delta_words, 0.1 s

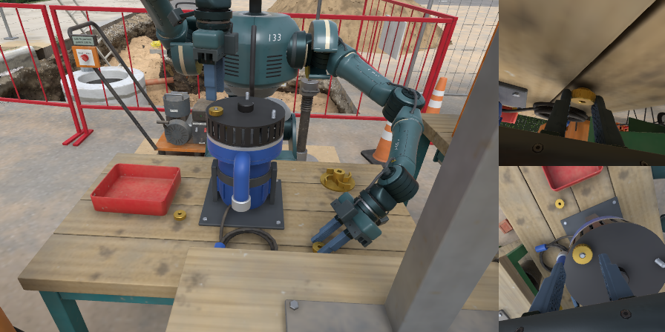R -65 220 643, -1 100 0, 21 0 98, 44. L 171 518 500, -69 71 -16, 22 0 -98, 27. Base. Camera 1260, 1 53 85, 100 -3 0

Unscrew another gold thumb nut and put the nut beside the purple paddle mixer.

R right 0 L down 5 close 27 B500500500
